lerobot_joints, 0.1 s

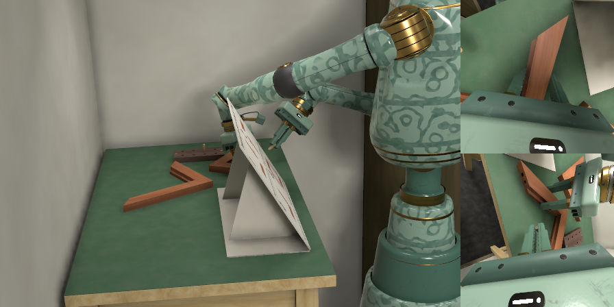R joints 7 7 -23 109 51 -76 104, 440 -29 66, 47 59 -66, 65 27 70, 6. L joints 70 0 -90 37 114 -102 57, 503 78 21, -25 5 -97, 19 98 0, 44. Torso joints 428. Base. Camera -102 1975 765, 31 -89 -33, -95 -31 -5
{"right_j1.pos": 6.7, "right_j2.pos": 7.1, "right_j3.pos": -23.0, "right_j4.pos": 108.5, "right_j5.pos": 51.1, "right_j6.pos": -76.2, "right_j7.pos": 104.0, "right_grip.pos": 6, "left_j1.pos": 69.7, "left_j2.pos": 0.3, "left_j3.pos": -90.3, "left_j4.pos": 36.5, "left_j5.pos": 114.2, "left_j6.pos": -101.6, "left_j7.pos": 57.4, "left_grip.pos": 40, "t1.pos": 428.2, "forward.pos": 0.0, "left.pos": 0.0, "turn_left.pos": 0.0}

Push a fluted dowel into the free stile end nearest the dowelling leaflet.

{"right_j1.pos": 7.5, "right_j2.pos": 10.9, "right_j3.pos": -28.8, "right_j4.pos": 108.8, "right_j5.pos": 51.0, "right_j6.pos": -71.0, "right_j7.pos": 89.3, "right_grip.pos": 0, "left_j1.pos": 69.8, "left_j2.pos": 0.3, "left_j3.pos": -90.3, "left_j4.pos": 36.5, "left_j5.pos": 114.3, "left_j6.pos": -101.7, "left_j7.pos": 57.4, "left_grip.pos": 31, "t1.pos": 428.2, "forward.pos": -0.1, "left.pos": -0.2, "turn_left.pos": 0.0}
